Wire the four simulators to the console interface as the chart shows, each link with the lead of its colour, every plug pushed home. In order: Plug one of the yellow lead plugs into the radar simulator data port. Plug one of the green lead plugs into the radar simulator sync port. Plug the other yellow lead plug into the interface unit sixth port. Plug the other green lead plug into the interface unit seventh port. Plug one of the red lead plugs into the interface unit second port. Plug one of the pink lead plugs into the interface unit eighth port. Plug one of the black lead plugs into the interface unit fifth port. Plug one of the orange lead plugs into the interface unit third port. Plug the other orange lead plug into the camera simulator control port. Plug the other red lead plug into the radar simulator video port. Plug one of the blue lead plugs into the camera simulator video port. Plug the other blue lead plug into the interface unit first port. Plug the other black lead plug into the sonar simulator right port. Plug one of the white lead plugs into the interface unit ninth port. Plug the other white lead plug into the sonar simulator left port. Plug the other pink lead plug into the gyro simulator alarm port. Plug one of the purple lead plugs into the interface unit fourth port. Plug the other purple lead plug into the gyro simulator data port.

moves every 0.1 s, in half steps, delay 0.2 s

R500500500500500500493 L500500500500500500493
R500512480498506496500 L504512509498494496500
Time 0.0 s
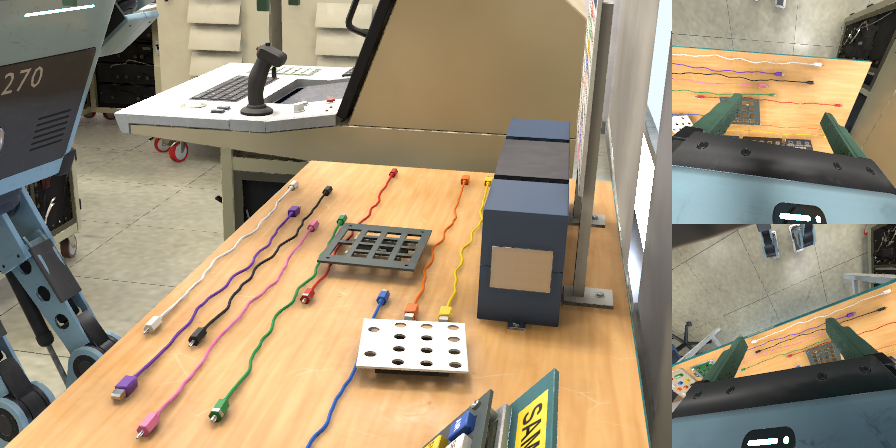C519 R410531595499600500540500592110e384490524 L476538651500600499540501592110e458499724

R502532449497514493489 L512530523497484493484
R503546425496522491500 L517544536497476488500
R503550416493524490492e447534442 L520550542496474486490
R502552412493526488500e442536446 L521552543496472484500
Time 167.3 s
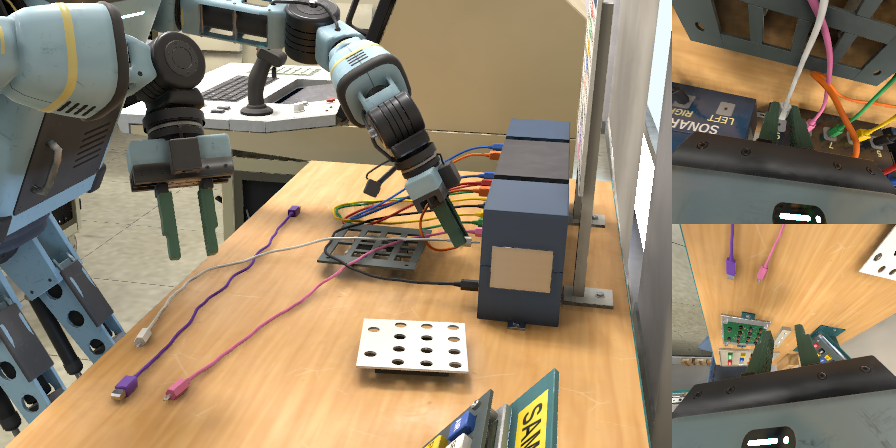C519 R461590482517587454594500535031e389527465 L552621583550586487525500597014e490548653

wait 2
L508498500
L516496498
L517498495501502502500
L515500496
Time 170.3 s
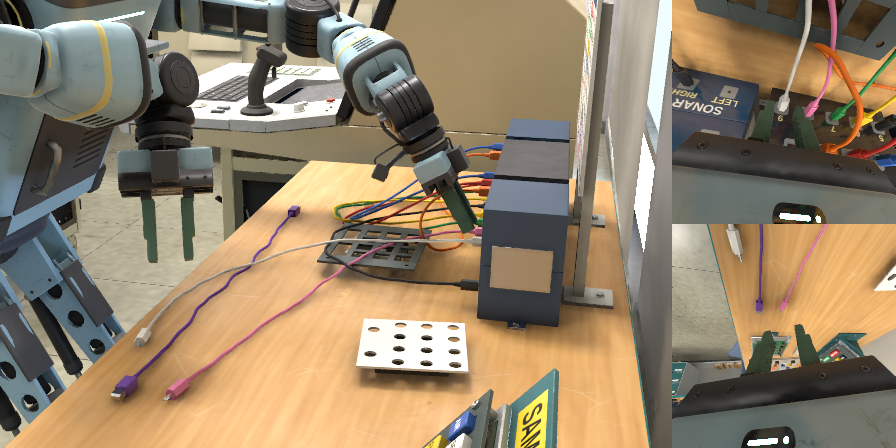C519 R447601505505587450600500509031e407529470 L551608584549586487526500597030e492540657

R460564554500522500500 L450438554502486501500
R472578526500514500500 L456458578502480501500
R485570504 L463478594501476502500
R496550493502502499500 L470488601501472502500
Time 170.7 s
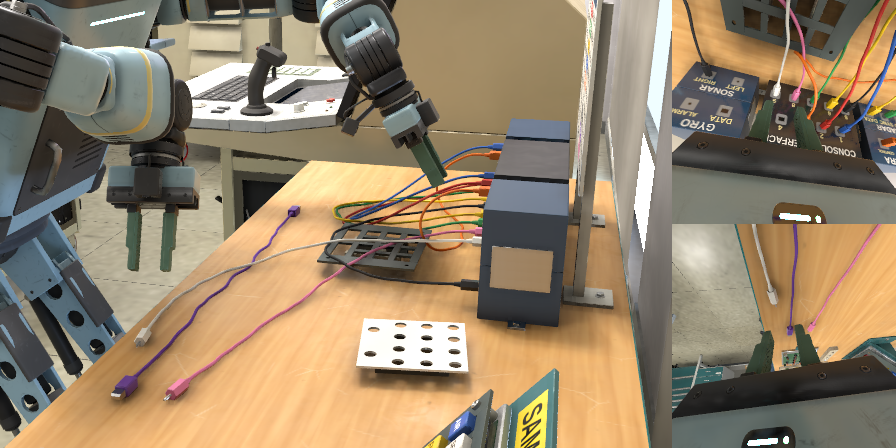C519 R439612516496586449600501493031e420538476 L540596593550586491519500598030e492529671

R500528494 L471494605501470502500
L473496604501470502500
R500500500 L474496606501470502500
L474496606502470499500
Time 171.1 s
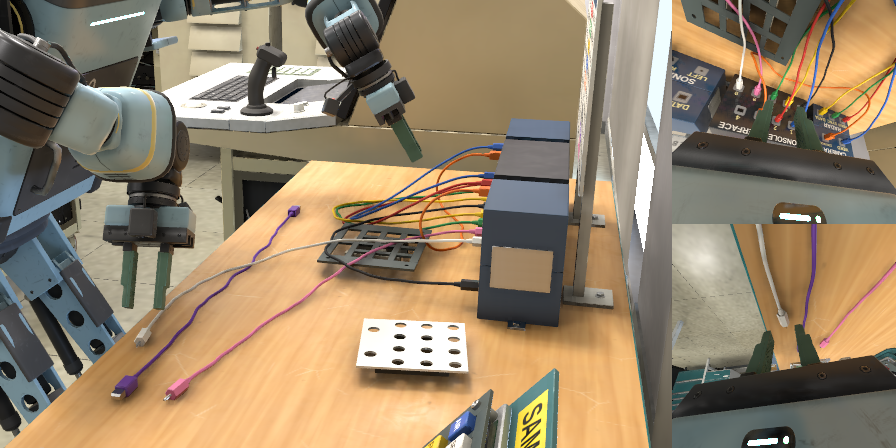C519 R438621516495587450600500491031e420542476 L533593618550587502495501600030e489526689

L474496606502470499500e471490572
L472496607501470502500
L471494605501470502500
L472496607502470501500
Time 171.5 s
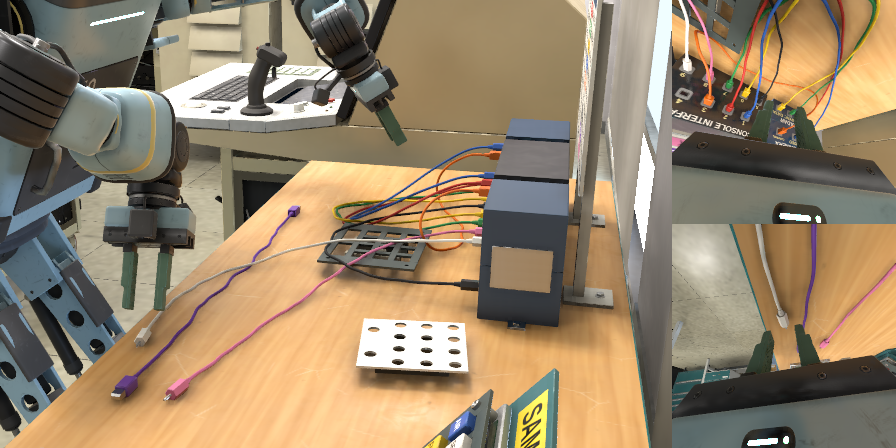C519 R438621516495587450600500491031e420541476 L527592641548587513474501596030e483525705

L474496606502470499500
L473496604500472500500
L473494604500472500500
L473494602502472499500
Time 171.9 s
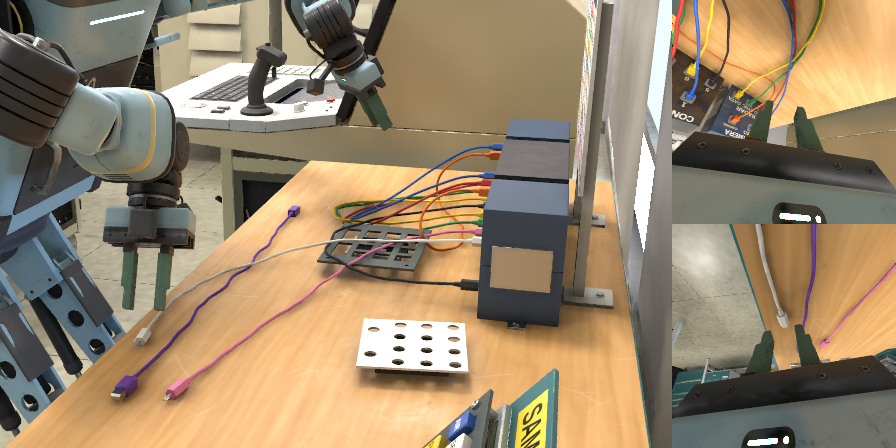C519 R438621516495587450600500491031e420541476 L521591661545587522455500589030e473527722

L476494591502474501500
L480496575501478502500
L489498544500486500500
L495498514
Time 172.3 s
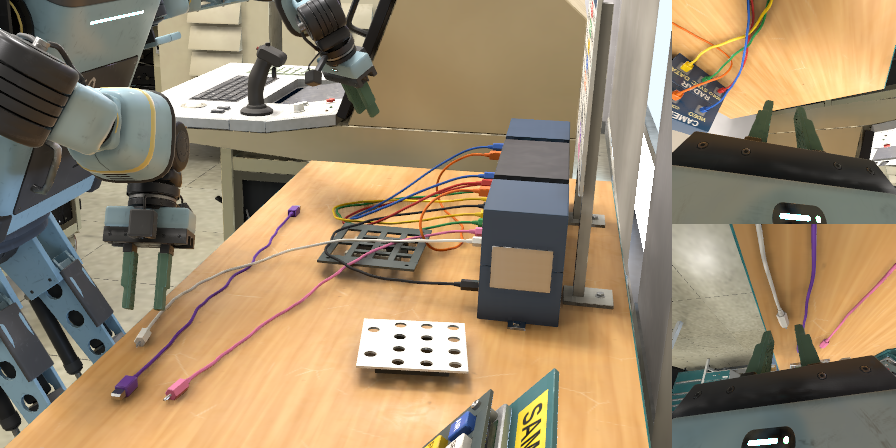C519 R438621516495587450600500491031e420541476 L515590682539587531438500579030e460530734

hold
hold
hold
hold
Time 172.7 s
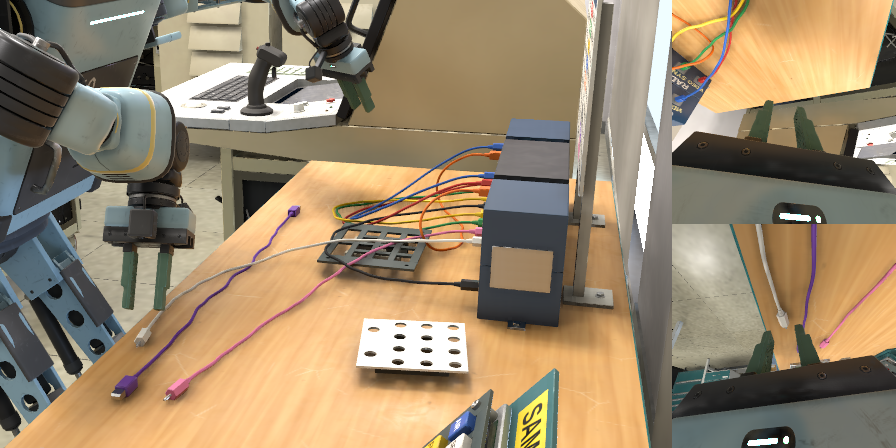C519 R438621516495587450600500491031e420541476 L514589685538587532435500576030e459531735

R498518494
R499534490500500500497
R499540488500498500500
R501534489499498498500
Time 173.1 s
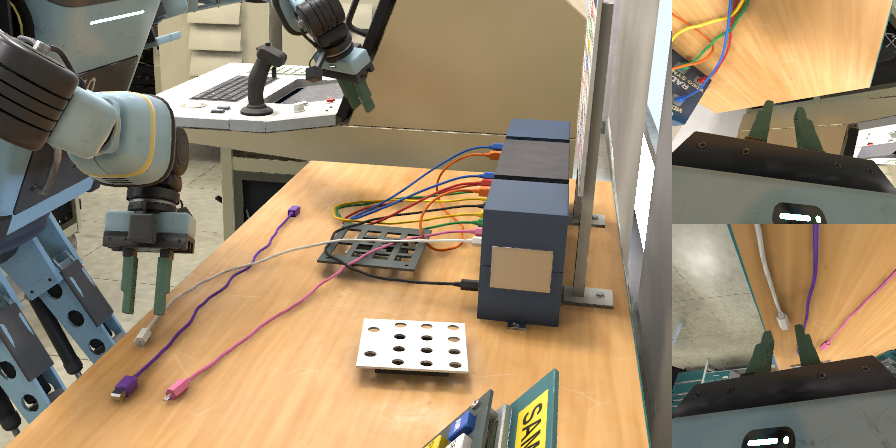C519 R438626514495587450600501491028e419543476 L514589685538587532435500576030e459530735

R498520494
R500506500
hold
R500500500500500500472
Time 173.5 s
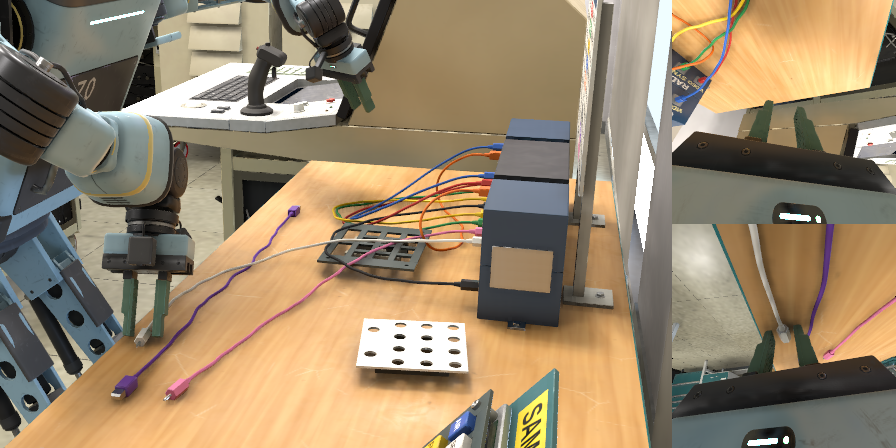C519 R438630513496586450600500492028e419546476 L514589685538587532435500576030e459530735

hold
hold
hold
hold
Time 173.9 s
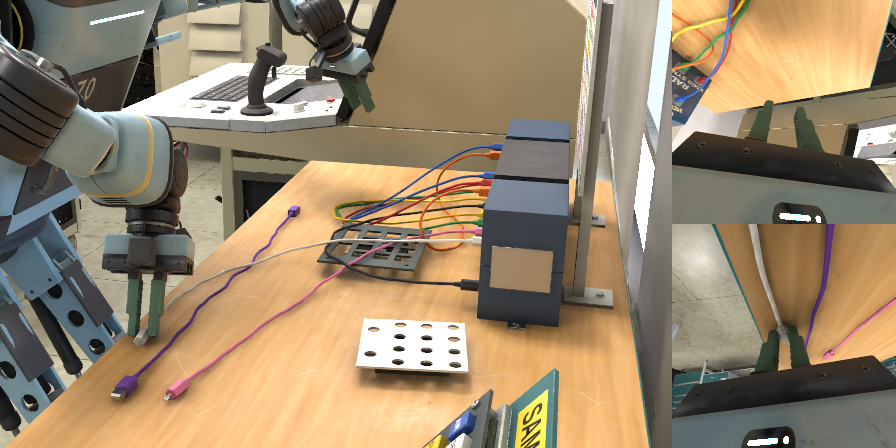C519 R438630513496586450600500492015e419546476 L514589685538587532435500576030e459530735

hold
R505476505500498500500
R513448509
R521426515500494500500e511454503 L501500502
R531416523500488500500 Le502492499
R552420532500480500500
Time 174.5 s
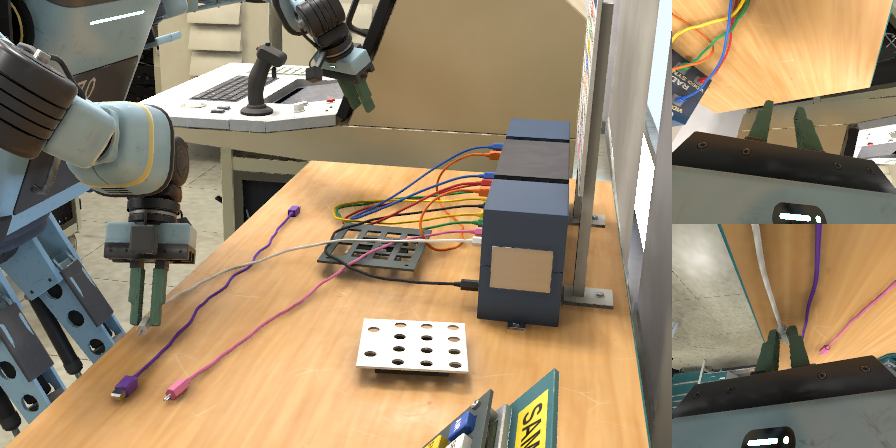C519 R440622515497587450600500494015e420540476 L514589685538587532435500576030e459531735

R568436538499472502500
R578454544498466501500
R580468545500464500500
R580474545500464500500
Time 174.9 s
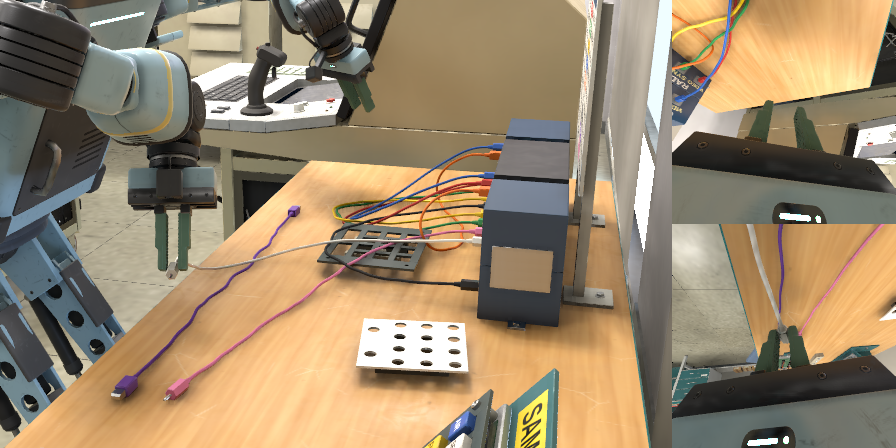C519 R452606522505586450599500511015e428531482 L514589686538587532435500576030e459529735

R580474543500464500500
R582472545501462498500
R580472545501462498500e525476531
R580472545500464500500e525474533
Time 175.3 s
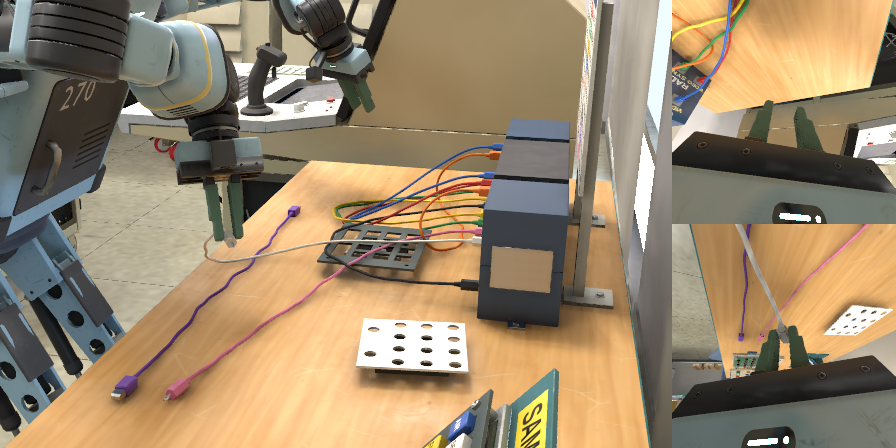C519 R470600532519586453592501538015e436527489 L514589686538587532435500576030e459529735

R582474545500464500500
R580480543500464500500
R581480543500464500500
R585486542499464498500
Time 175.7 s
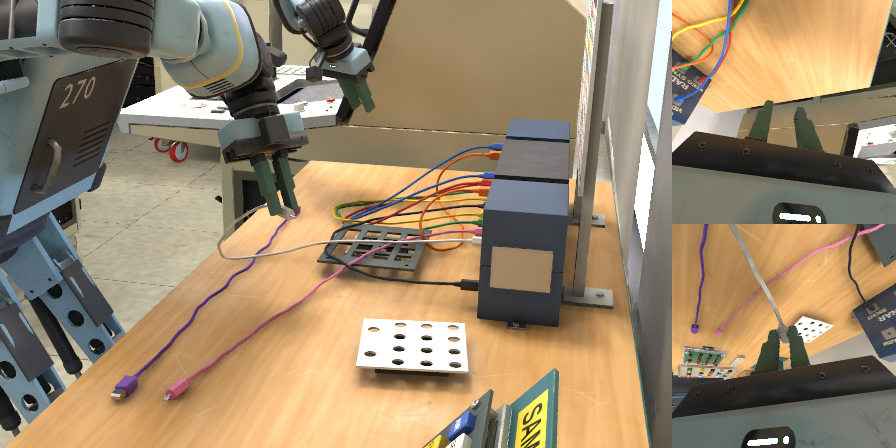C519 R490594543532587461576501565015e442523497 L514590686538587532435500576030e459529735

R589494541501462498500
R595508539502462499500
R597520539500464500500
R596534535499468498500
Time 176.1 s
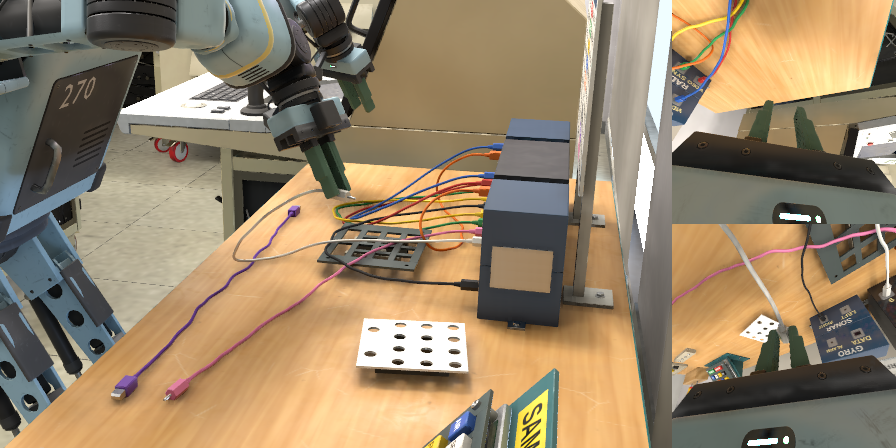C519 R507592551541587471558500582015e447524504 L514589686538587532435500576030e459529735

R592544530499470498500
R589552524499472498500
R582554520501476498500
R566558514501482498500
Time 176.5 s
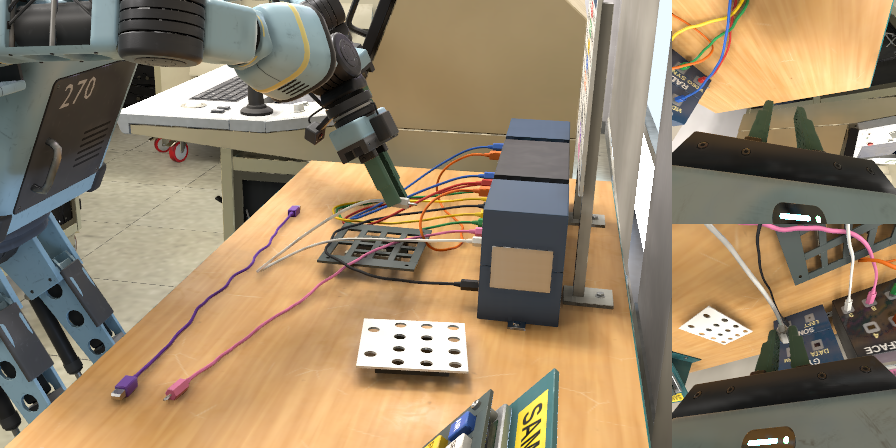C519 R530602559547586482534501594015e453532515 L514589686538587532435500576030e459529735

R551562505499488498500
R535564499499494498500
R526560495
R519554493
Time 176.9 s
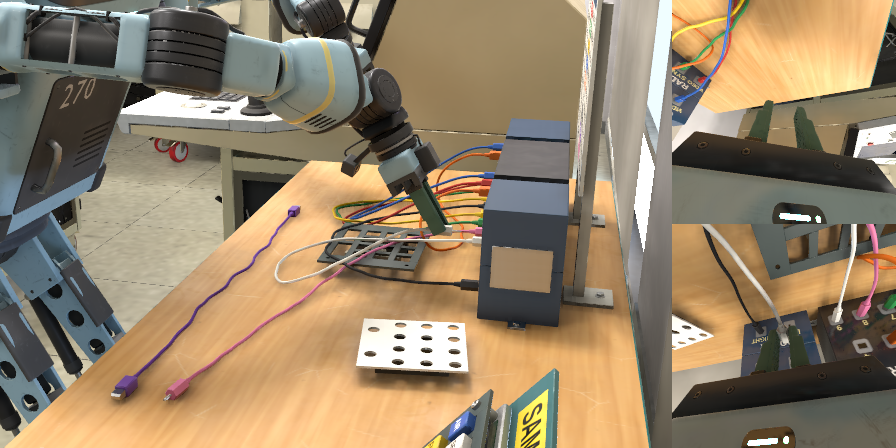C519 R542613560549586487525501597015e456543524 L514589686538587532435500576030e459529735

R515548494
R507528496
hold
R500500500
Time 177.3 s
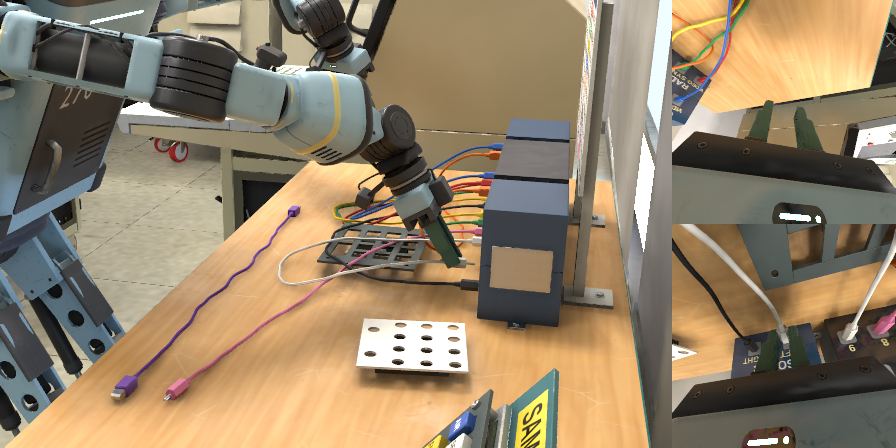C519 R546624560549586487524500597015e457550529 L514589686538587532435500576030e459529735

hold
hold
R506500500501498502500
R513500501501496504500
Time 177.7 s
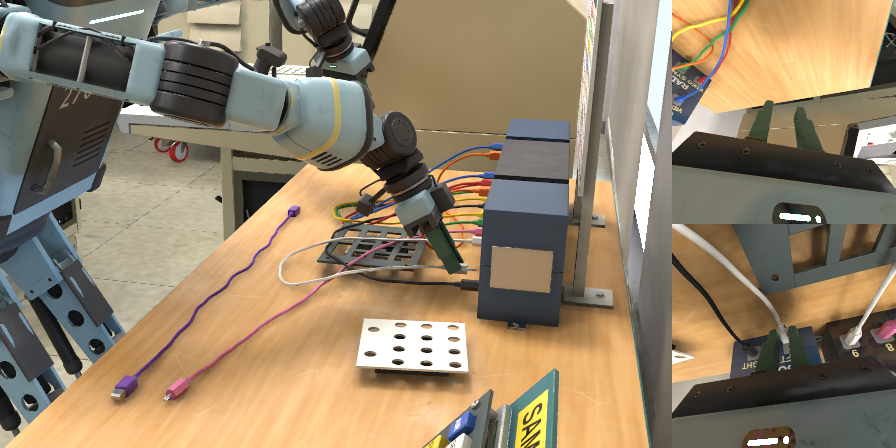C519 R546624560550586487524500597015e457550529 L514589686538587532435500576030e459529735

R513500501
R512500499
R512500497
R510500497
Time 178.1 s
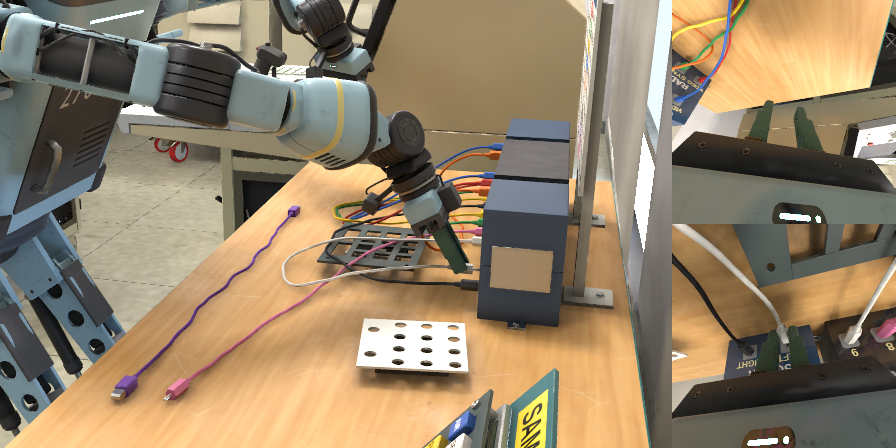C519 R549624559548587489523500597015e457551532 L514589686538587532435500576030e459529735

R512500497
R515502496 L502502499
R523502494
R523504494
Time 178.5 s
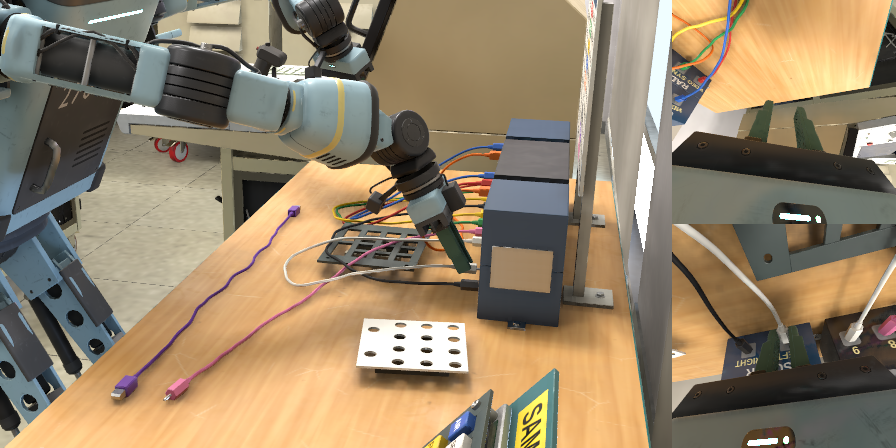C519 R550624559548587489523500597015e457552535 L514589686538587532435500576030e459529735

R525504493
R525504493
R523504492
R521504493
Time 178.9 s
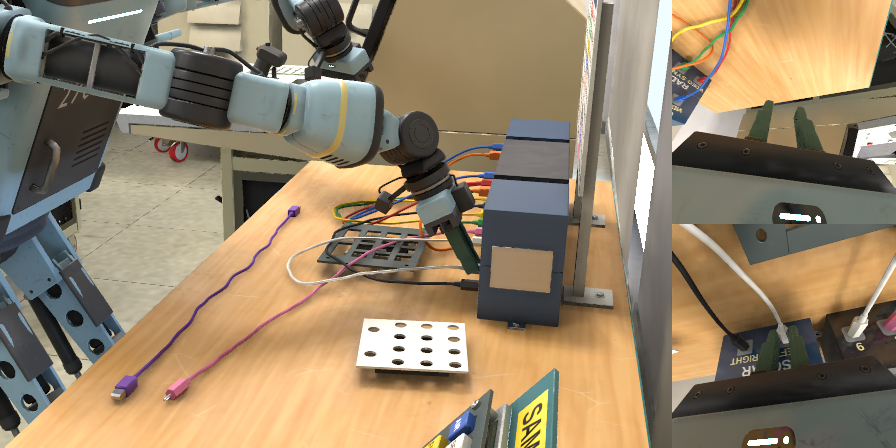C519 R552624559546588489523500597015e458554541 L514589686538587532435500576030e459529735

R509502496
R499502498
R498502501
hold
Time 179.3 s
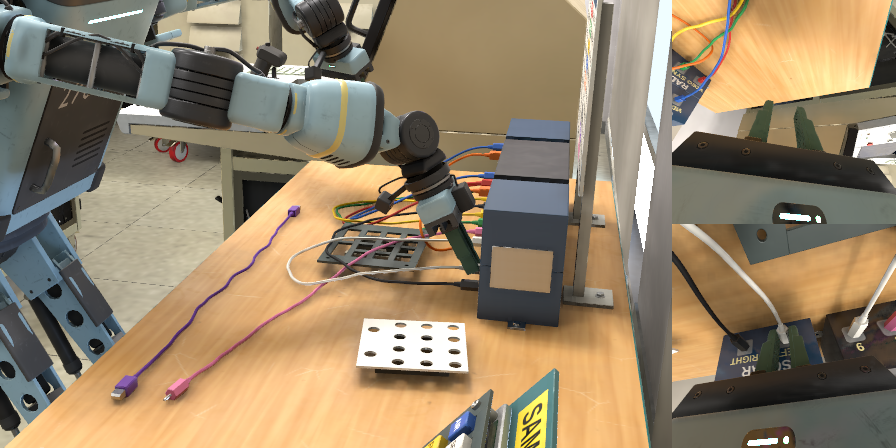C519 R552624559548587489523500597015e458553537 L515590686538587532435500576030e459529735

hold
hold
R500502500500500500511
hold
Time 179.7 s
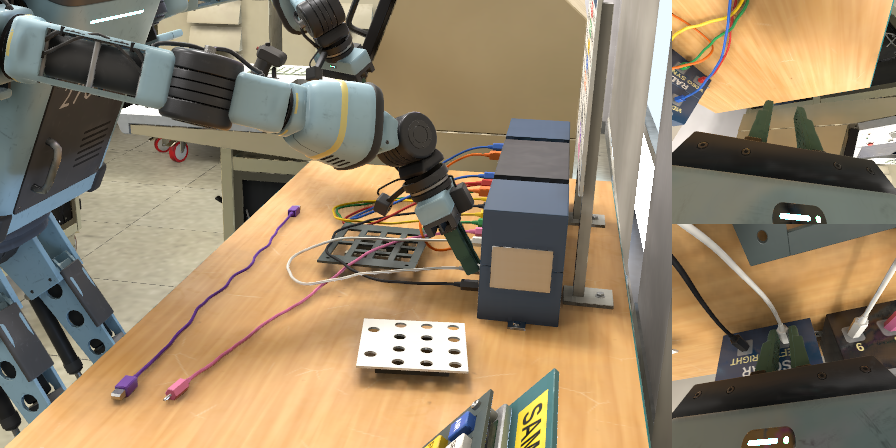C519 R552624559549587488523500597015e458553537 L514590686538587532435500576030e459529735

hold
hold
R498496501
R486480504
R473458507500500500503
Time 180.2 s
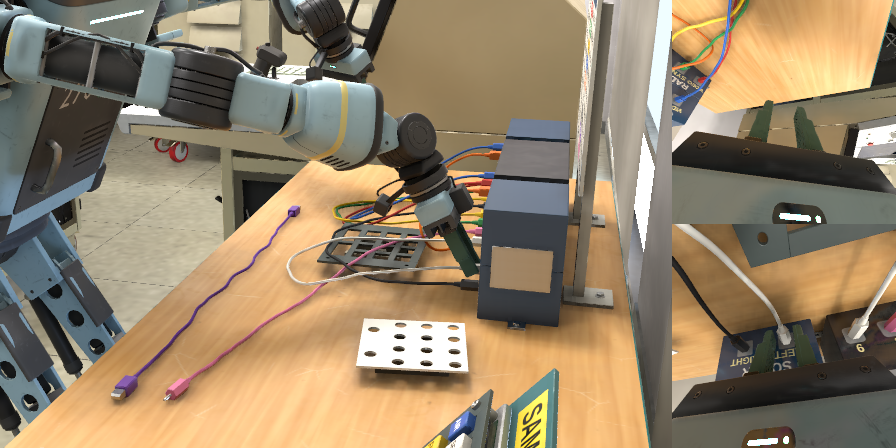C519 R552624559548587489523500597026e457553537 L514590686538587532435500576030e459529735

R459436509
R449422511500502500500
R445414510500506500500
R441416505501508502503e485428452
